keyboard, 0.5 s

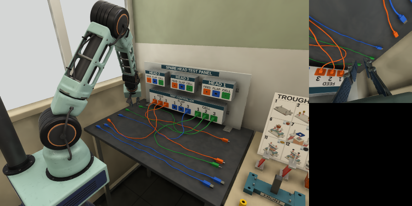R -143 454 995, -5 82 58, -99 1 -10, 25. Base. Camera 570, -1 41 91, 100 3 0

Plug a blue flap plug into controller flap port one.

> a77 f10 s39 q20
